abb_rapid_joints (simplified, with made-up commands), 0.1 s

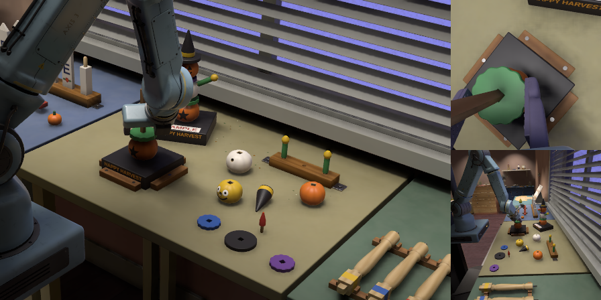R joints 22 33 8 132 86 36 15, 501 -6 101, 42 49 -77, 76 -66 0, 58. Torso joints 486. Camera -616 -949 817, 73 50 -46, 58 -81 5
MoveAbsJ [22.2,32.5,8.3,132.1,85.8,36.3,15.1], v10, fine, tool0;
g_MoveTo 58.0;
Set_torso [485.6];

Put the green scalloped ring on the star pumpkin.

MoveAbsJ [22.1,32.9,8.2,132.1,86.5,36.4,14.2], v40, fine, tool0;
g_MoveTo 71.2;
